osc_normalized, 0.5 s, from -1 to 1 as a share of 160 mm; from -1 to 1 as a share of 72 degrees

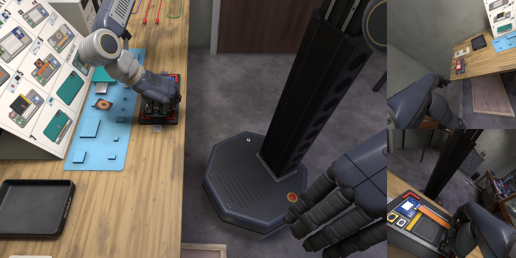R 399 -74 877, -1 -2 -100, -88 47 -1, 2, tips 17 33 107, 19 57 109, 6 44 68, -10 42 59, -22 40 54. L 334 359 1116, 0 0 -100, -100 0 0, 96, tips 15 12 123, 21 -106 124, 4 -106 125, -13 -107 122, -28 -104 102. Base. Camera 536 389 1420, -26 -53 -81, -89 45 -1

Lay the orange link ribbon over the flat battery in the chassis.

[-0.029, -0.001, -0.041, 0.032, -0.014, 0.016, 1.00, 0.000, 0.000, 0.000, 0.000, 0.000, 0.000, 0.000, 0.000, 0.000, 0.000, 0.000, 0.000, 0.000, 0.000, 0.000, 0.000, 0.000, 0.000, 0.000, 0.000, 0.000, -1.00, 0.000, 0.000, 0.000, 0.000, 0.000, 0.000, 0.000, 0.000, 0.000, 0.000, 0.000, 0.000, 0.000, 0.000, 0.000, 0.000, 0.000, 0.000]
